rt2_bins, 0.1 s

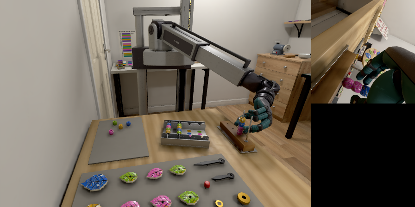R 747 273 65, 22 -92 -31, 97 23 1, 27, tips 15 26 122, 24 69 123, 7 69 123, -9 32 78, -18 32 71. Camera 1247 -14 372, -92 -3 -40, -2 100 -2

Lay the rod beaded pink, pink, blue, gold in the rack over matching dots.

0 128 128 128 128 128 128 186 128 130 128 128 127 128 128 126 128 128 128 128 128 128 128
